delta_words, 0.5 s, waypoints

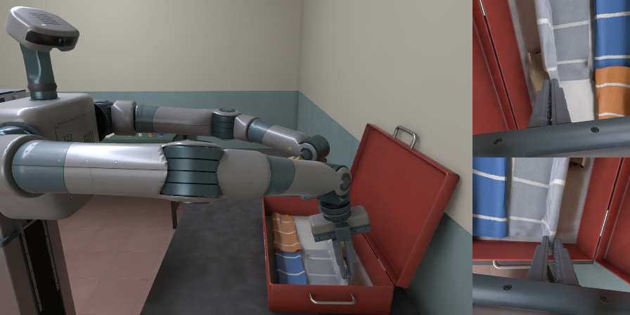R 273 527 678, 24 97 1, 97 -24 -4, 10. L 282 524 883, 24 97 -4, -97 24 5, 3. Base. Camera 625, 0 31 95, 100 1 0

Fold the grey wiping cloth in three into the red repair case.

R right 3 down 12 away 1 tipright 3 close 3 L right 8 down 14 tipright 4 close 3 B500500500
